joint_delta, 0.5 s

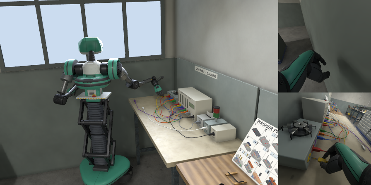R joints 40 19 27 49 -47 -103 138, 396 -620 46, 6 -42 -90, -98 -20 3, 1, tips 16 35 124, 16 58 125, 7 45 63, -10 43 56, -22 41 51. L joints -36 13 0 144 -37 -91 122, 282 364 100, 57 15 -81, 27 -96 2, 13, tips 15 -27 125, 15 -66 125, 6 -43 74, -10 -40 66, -22 -39 60. Torso joints 361. Base. Camera -2000 -735 850, 94 15 -30, 14 -99 -5

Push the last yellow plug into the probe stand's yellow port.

R522514499458500516508499t504523491i505476489m500500500r500500500l501499501 L501500499500499499500501t500500500i500500500m500500500r500500500l500500500 B500500500
